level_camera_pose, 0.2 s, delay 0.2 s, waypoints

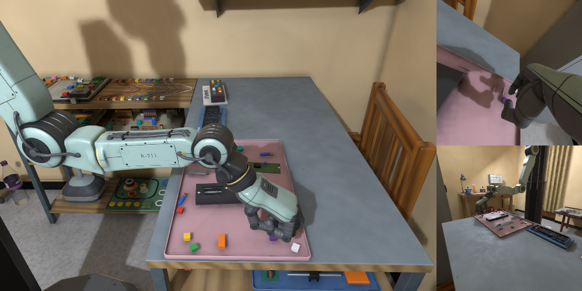R 109 530 480, 1 100 0, 97 -1 -24, 5, tips 22 39 129, 24 74 131, 8 52 90, -14 48 80. Camera 1359, -2 52 85, 100 3 0
R527632370501600500597499476005t500500500i500500500m500500500r500500500

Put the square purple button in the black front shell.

R528633370502600500597498475005
